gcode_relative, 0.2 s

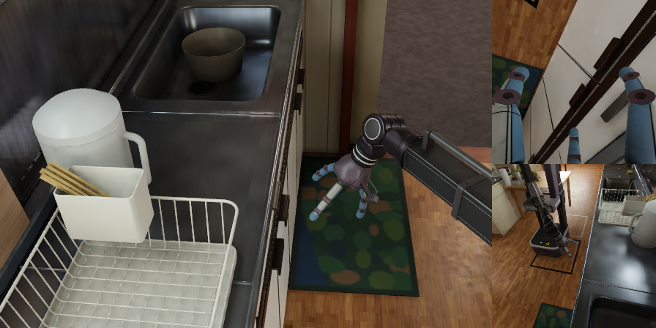R 598 513 22, 0 44 -90, 0 90 44, 142, tips 0 -82 147, 71 41 147, -71 41 147. Camera -436 511 973, 77 15 -62, 14 -99 -7

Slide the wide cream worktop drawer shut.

M2
